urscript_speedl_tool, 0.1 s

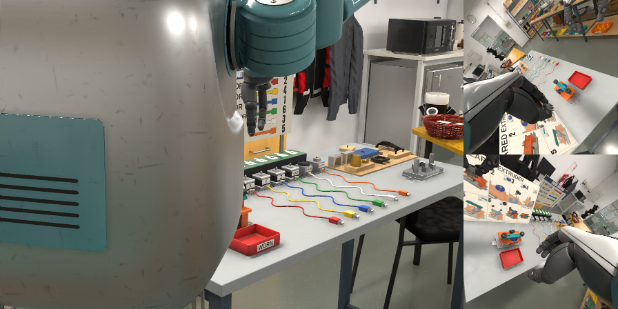R 51 269 1234, 0 100 0, 20 0 98, 38, tips 15 20 124, 21 73 125, 4 74 125. L -181 264 1362, 0 100 0, -83 1 -56, 9, tips 15 -31 125, 21 -56 126, 4 -53 125. Base. Camera 581, 1 26 97, 100 -2 0

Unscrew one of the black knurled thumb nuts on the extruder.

speedl(in_tool([0.000, 0.000, 0.000, 0.00, 0.00, 0.00]), a=5) # right
rq_move(153) # right
set_thumb([0.000, 0.000, 0.000]) # right
set_index([0.000, 0.000, 0.000]) # right
set_middle([0.000, 0.000, 0.000]) # right
speedl(in_tool([0.000, 0.000, 0.000, 0.00, 0.00, 0.00]), a=5) # left
rq_move(255) # left
set_thumb([0.000, 0.000, 0.000]) # left
set_index([0.000, 0.000, 0.000]) # left
set_middle([0.000, 0.000, 0.000]) # left
set_base([0.053, -0.322, 0.61])
